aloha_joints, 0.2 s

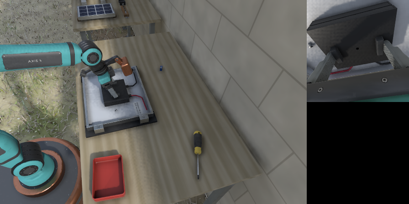R joints 5 -15 120 -5 57 17, 561 -64 50, 29 -11 -95, 34 94 0, 95. Camera 293 -721 734, 41 52 -75, 80 -60 3
[0.093, -0.257, 2.088, -0.094, 1.003, 0.296, 0.86]

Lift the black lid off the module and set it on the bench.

[0.094, -0.259, 2.080, -0.093, 1.013, 0.293, 0.78]
